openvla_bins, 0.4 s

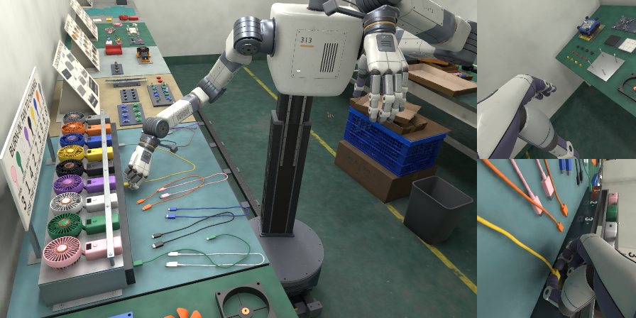R -385 90 1259, -68 68 26, 30 58 -76, 4, tips 21 33 107, 18 59 108, 6 45 63, -10 43 55, -22 42 50. L 265 -114 747, -5 84 54, -4 -54 84, 96, tips 15 12 123, 21 -106 124, 4 -106 125, -13 -107 122, -28 -104 102. Base. Camera 791, 5 -84 -54

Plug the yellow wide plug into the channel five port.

128 128 128 128 122 126 0 128 128 128 128 128 128 128 128 128 128 128 128 128 128 128 128 128 128 128 128 128 255 128 128 128 128 128 128 128 128 128 128 128 128 128 128 128 128 128 128
